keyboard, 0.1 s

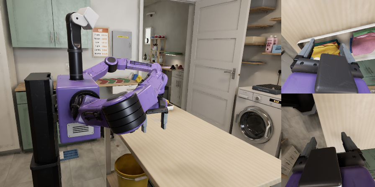R 66 345 774, 0 100 0, 91 0 40, 85. L 118 379 1438, -1 100 1, -100 -1 2, 86. Base. Camera 1357, 1 24 97, 100 -2 0

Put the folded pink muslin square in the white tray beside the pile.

L> a2 r1 w1 q1
